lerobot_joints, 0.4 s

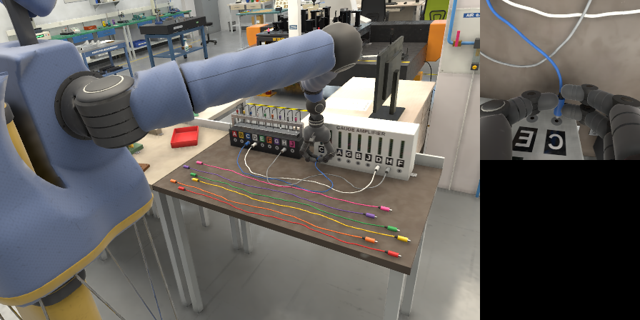R joints 99 38 -125 83 -57 7 40, 891 -347 39, 9 1 -100, -11 99 0, 3, tips 0 -14 158, 15 10 159, -15 13 160. Torso joints 791. Base. Camera -346 -898 779, 70 55 -47, 57 -81 -10
{"j1.pos": 98.7, "j2.pos": 37.6, "j3.pos": -125.2, "j4.pos": 82.8, "j5.pos": -56.8, "j6.pos": 6.7, "j7.pos": 40.1, "grip.pos": 2, "thumb_x.pos": 0.0, "thumb_y.pos": -13.6, "thumb_z.pos": 158.4, "index_x.pos": 15.2, "index_y.pos": 10.4, "index_z.pos": 158.6, "middle_x.pos": -15.2, "middle_y.pos": 12.5, "middle_z.pos": 160.3, "t1.pos": 790.5, "forward.pos": 0.0, "left.pos": 0.0, "turn_left.pos": 0.0}

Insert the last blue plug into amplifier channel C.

{"j1.pos": 98.0, "j2.pos": 35.7, "j3.pos": -125.1, "j4.pos": 78.9, "j5.pos": -57.8, "j6.pos": 9.2, "j7.pos": 38.9, "grip.pos": 0, "thumb_x.pos": 0.0, "thumb_y.pos": 9.3, "thumb_z.pos": 141.8, "index_x.pos": 15.2, "index_y.pos": -6.5, "index_z.pos": 148.2, "middle_x.pos": -15.2, "middle_y.pos": -8.4, "middle_z.pos": 147.7, "t1.pos": 790.5, "forward.pos": -0.1, "left.pos": -0.1, "turn_left.pos": 0.0}
